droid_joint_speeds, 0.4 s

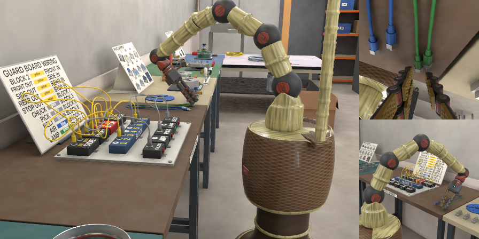R joints 42 26 25 77 -10 91 -37, 354 -357 895, -58 29 -76, -12 -95 -28, 24. Torso joints 89. Base. Camera 851 1497 1322, -22 -94 -27, -97 23 1

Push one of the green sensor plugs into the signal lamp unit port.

[-0.03, -0.02, 0.03, 0.04, 0.02, -0.05, 0.03, 0.82, 0.000, 0.000, 0.000, 0.000]
